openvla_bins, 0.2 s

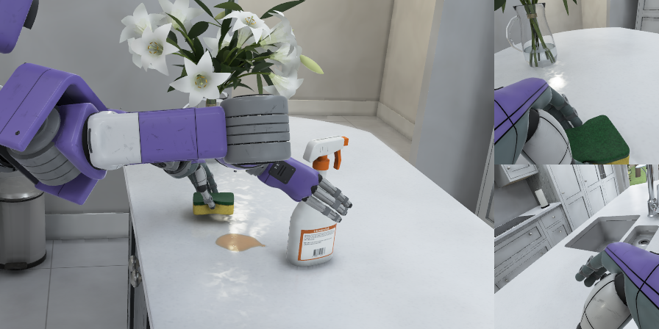R 147 59 1256, 58 45 68, 60 32 -73, 88, tips 15 -5 124, 21 98 126, 4 98 125, -12 99 121. L -83 76 1558, 41 83 39, 0 43 -91, 46, tips 16 -16 124, 21 -76 125, 4 -77 125, -13 -76 122. Camera 660, 8 -94 -34

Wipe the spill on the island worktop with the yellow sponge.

128 128 128 128 128 128 235 128 128 128 128 128 128 128 128 128 128 128 128 144 136 113 127 155 136 59 128 122 127 128 132 127 128 130 128 128 128 128
